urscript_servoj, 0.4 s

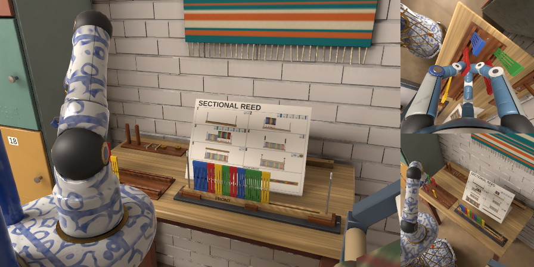R joints -41 44 28 95 -25 47 60, 299 438 123, -1 1 -100, 94 34 -1, 4, tips 0 -11 146, 5 7 143, -7 7 143. Torso joints 585. Base. Camera -251 -632 664, 67 63 -39, 67 -74 -3
servoj([-0.7130, 0.7603, 0.4939, 1.6635, -0.4420, 0.8278, 1.0474])
rq_move(248)
set_thumb([0.000, -0.011, 0.146])
set_index([0.005, 0.007, 0.143])
set_middle([-0.007, 0.007, 0.143])
set_torso([0.585])
set_base([0.000, 0.000, 0.0000])

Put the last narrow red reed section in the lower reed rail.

servoj([-0.6062, 0.6722, 0.5445, 1.7253, -0.4237, 0.8596, 0.9873])
rq_move(252)
set_thumb([0.000, 0.007, 0.135])
set_index([-0.009, -0.005, 0.132])
set_middle([0.008, -0.005, 0.132])
